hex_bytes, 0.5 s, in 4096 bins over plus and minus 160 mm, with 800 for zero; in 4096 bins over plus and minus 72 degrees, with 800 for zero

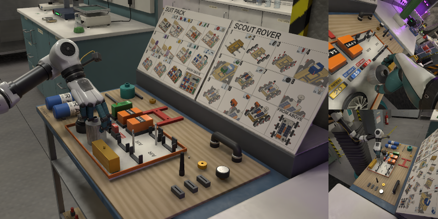R -207 473 938, 0 100 0, 72 0 -69, 68, tips 13 5 124, 24 88 125, 7 88 125, -10 41 63, -22 40 56. Base. Camera 535, 0 42 91, 100 0 0

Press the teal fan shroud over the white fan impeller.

89D7EC5F48008007734E78008008008008008008007F380480180381A8107F8822800800800
